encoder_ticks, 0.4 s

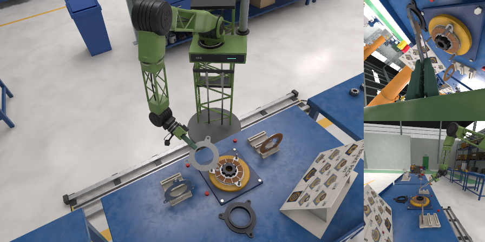R joints 15 56 118 100 59 -58, 826 11 199, 40 77 -50, -59 -20 -79, 4. Torso joints 894. Base. Camera 1537 178 1212, -65 -20 -74, -18 98 -10
2214,2685,3392,3182,2721,1387,4,894,0,0,2048

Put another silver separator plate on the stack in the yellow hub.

2145,2752,3499,3470,2913,1065,0,894,0,0,2048
